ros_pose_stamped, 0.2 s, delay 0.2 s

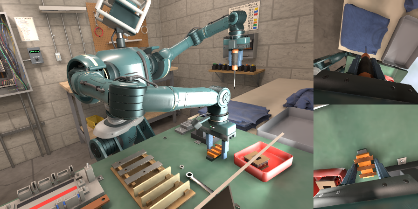R 475 -42 16, 0 0 -100, -95 32 0, 50. L 431 371 267, 0 0 -100, 97 -24 0, 33. Base. Camera 643 -582 401, -58 75 -33, 81 58 -10
right_pose: {position: {x: 0.4746, y: -0.0420, z: 0.0159}, orientation: {x: -0.585, y: 0.811, z: 0.001, w: 0.000}}
right_gripper: {position: 0.0497}
left_pose: {position: {x: 0.4309, y: 0.3712, z: 0.2666}, orientation: {x: -0.789, y: -0.614, z: 0.002, w: 0.001}}
left_gripper: {position: 0.0327}
base: {forward: 0.0000, left: 0.0000, turn_left: 0.000}

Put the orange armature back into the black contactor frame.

right_pose: {position: {x: 0.4745, y: -0.0420, z: 0.0209}, orientation: {x: -0.585, y: 0.811, z: 0.001, w: 0.000}}
right_gripper: {position: 0.0355}
left_pose: {position: {x: 0.4310, y: 0.3712, z: 0.2670}, orientation: {x: -0.789, y: -0.615, z: 0.002, w: 0.000}}
left_gripper: {position: 0.0000}
base: {forward: -0.0001, left: -0.0001, turn_left: 0.000}
